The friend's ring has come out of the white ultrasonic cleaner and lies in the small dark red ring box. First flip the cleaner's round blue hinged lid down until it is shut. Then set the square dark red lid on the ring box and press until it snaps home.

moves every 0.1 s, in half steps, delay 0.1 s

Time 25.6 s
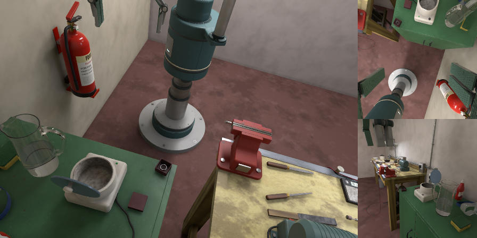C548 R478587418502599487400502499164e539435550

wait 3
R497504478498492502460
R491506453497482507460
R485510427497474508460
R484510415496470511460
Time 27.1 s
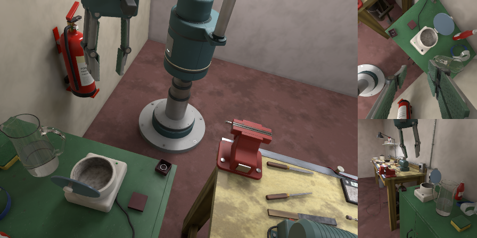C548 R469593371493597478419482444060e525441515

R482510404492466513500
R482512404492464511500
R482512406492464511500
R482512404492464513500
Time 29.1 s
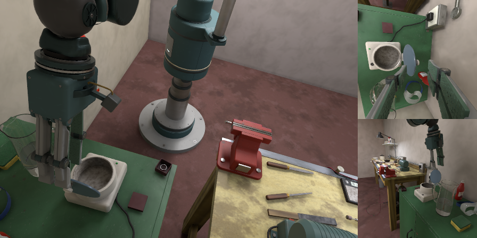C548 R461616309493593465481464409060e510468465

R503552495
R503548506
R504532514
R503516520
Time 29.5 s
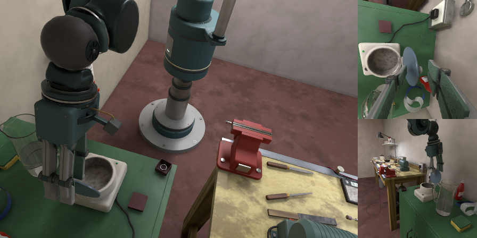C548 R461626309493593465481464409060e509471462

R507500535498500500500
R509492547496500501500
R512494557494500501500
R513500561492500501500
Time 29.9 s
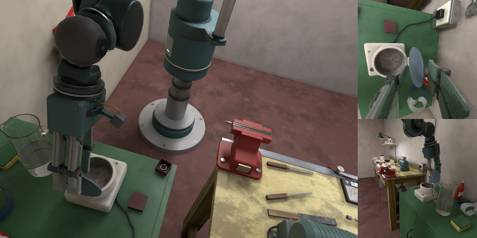C548 R463627316492593463481462410060e510468466

R513506559488500502500
R509512551484500502500
R508516539486500502500
R506522529492500501500
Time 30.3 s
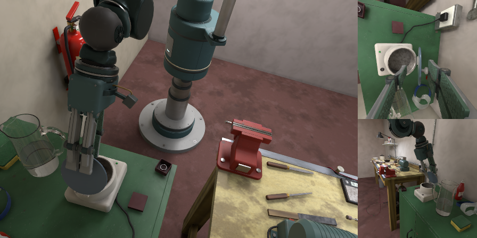C548 R465628329491588453482452414060e512461475

R506536527496500501500
R507546531496500501500
R508546529496500501500
R506544525496500501500
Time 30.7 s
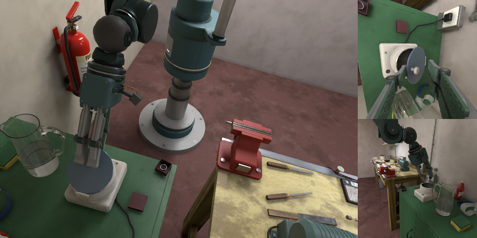C548 R467636336489584447482446418060e511461475

R505536523498500500500
R505526521500500500500
R505518521500500500500
R503514518
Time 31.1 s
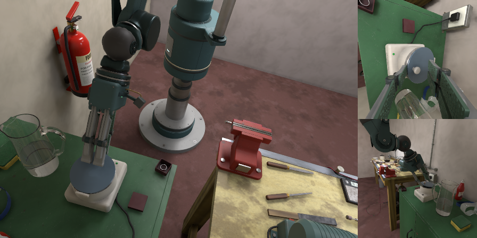C548 R468644341489582444483443420060e510464472

R501508510
hold
hold
hold
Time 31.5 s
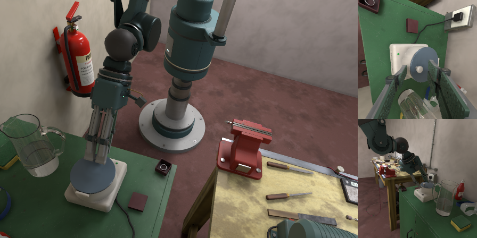C548 R469646344489582443483442420060e509464471

R505480505503492506512
R509458509503484510500
R516452502504476514500
R523462489505472518500
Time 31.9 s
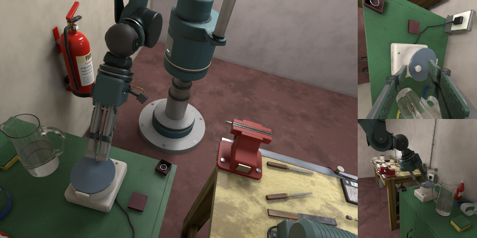C548 R470641345489582444490443418060e511461475

R533466479505468520500
R539472474505468518500
R538484470505468518500
R540494470505468518500
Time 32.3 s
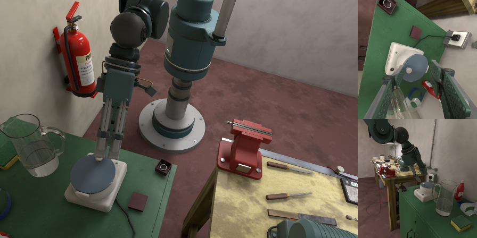C548 R476633341490584446517448416072e516457479

R542498470507468517500
R544500469507468517500
R542504470505468518500
R538510470505468518500
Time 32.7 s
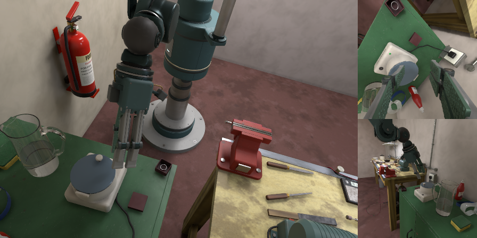C548 R486632334491585449544457421072e520458476

R535516475505468518500
R531522479507468517500
R528528482507468517500
R522534483507468517500
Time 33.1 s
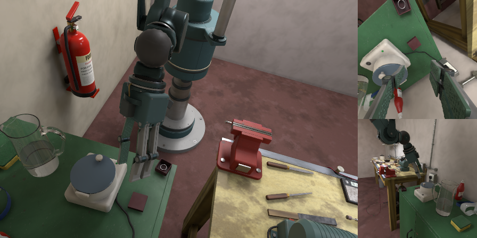C548 R494636328492587451568469433072e523461471

R516542488507468517500
R515548490507468517500
R511552492507468517500
R511552492507468517500
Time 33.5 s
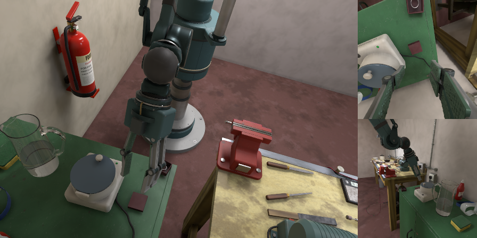C548 R498645325491588453586483452072e524467463

R509548495507470517500
R505546495506474515500
R504540497506480511500
R502536498505488505500
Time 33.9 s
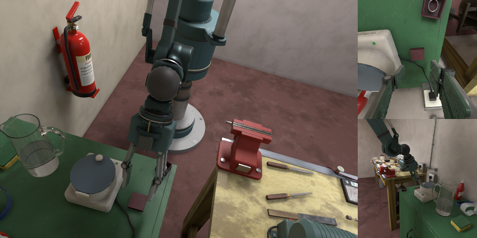C548 R500656324490588454596497472072e524474455

R502520502502494502500
R500506500
R500500500502500500500
hold
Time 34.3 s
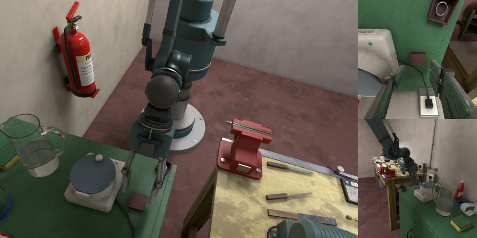C548 R500661324490589455598500479072e523477452

R500502500
R499516496
R501532490
R500538488
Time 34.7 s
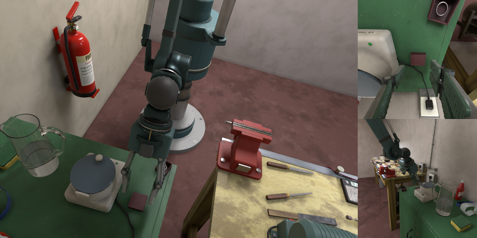C548 R500663323490589456598500478072e523478451

R499534492
R499530494
R499524494
R499514496
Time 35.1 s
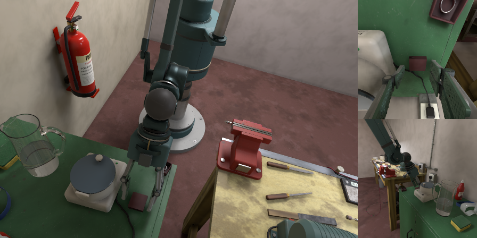C548 R500671321490589455598500478072e522484445

hold
hold
R500500500502500500466
hold
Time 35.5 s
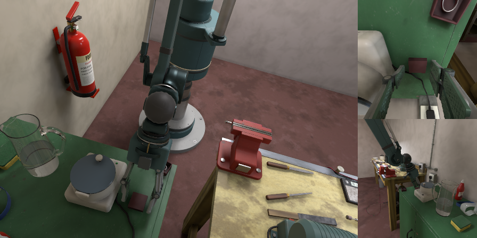C548 R500672321490589456598500478072e522485444

hold
hold
hold
hold
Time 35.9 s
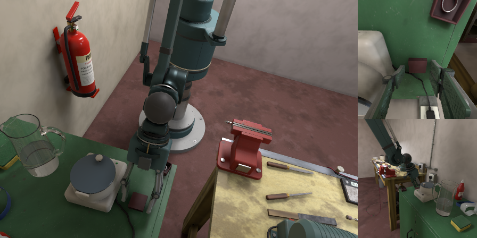C548 R500672321490589456598500478055e522485444

hold
hold
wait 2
R503480504500502500500
R508462513500506500500
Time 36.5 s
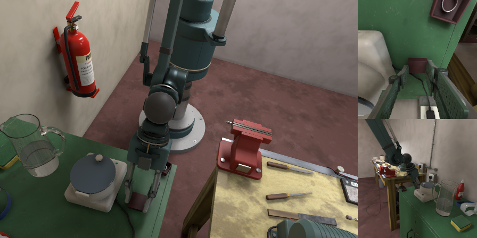C548 R500672321490589456598500478049e522485444

R519458536500512500500
R532468554498516500500
R543472571500518502500
R545476574502518502500
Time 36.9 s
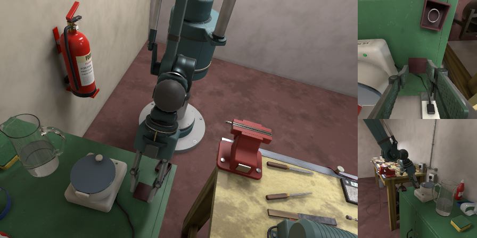C548 R504664328487589457596500470049e526477451

R545478572504516499500
R540482565504514499500
R529488548504510499500
R519492532502506500500
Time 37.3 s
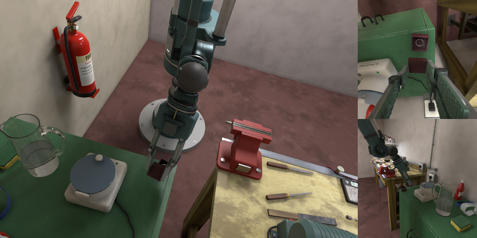C548 R514659344481589459591500459049e534469460

R508496515502504498500
hold
hold
hold
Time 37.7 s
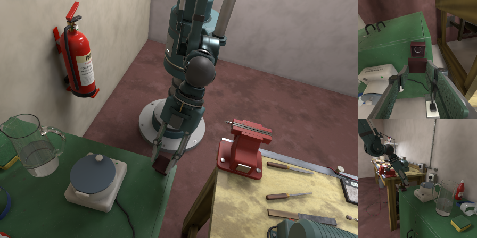C548 R516658348480590460590500456049e536467462

R502510514492500497500
R506518527485500496500
R507518533481500495500
R506520527483500494500
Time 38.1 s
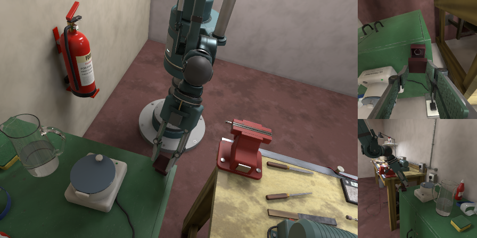C548 R517660351482587455590496456049e535467462

R502522516491500495500
R503524506
R502520502
R502514500
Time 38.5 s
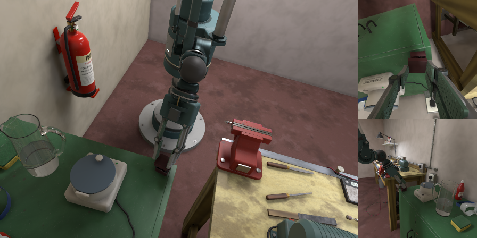C548 R517665355484583447589489456049e534470458

R503508495
R504502489
R504502487507500503500
R504502487513498504500
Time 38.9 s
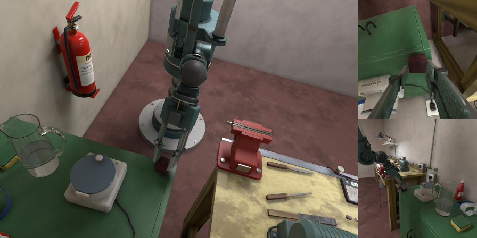C548 R518667354484584448589490456049e534472456

R504504485517500506500
R502506488517500506500
R503510492511500504500
R501514496
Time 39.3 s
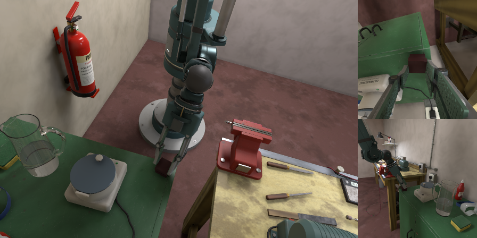C548 R519667351480589459590499456049e537472456

R499520496
R497522496
R497526492
R499530492
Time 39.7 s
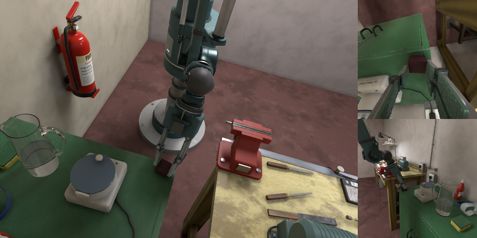C548 R519669351480589459590500456049e537473454

hold
hold
R499518494
R499508496
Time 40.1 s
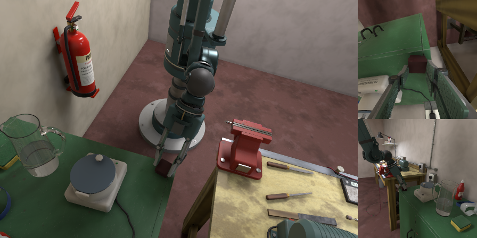C548 R519669351480589460590500456049e537474454

R500502498
R500496498500500500508
R500490498
R500488500
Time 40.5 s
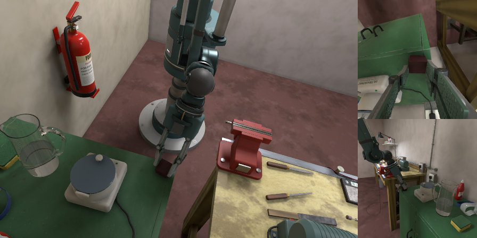C548 R519669351480589460590501456049e537473455

hold
R500498502
hold
hold
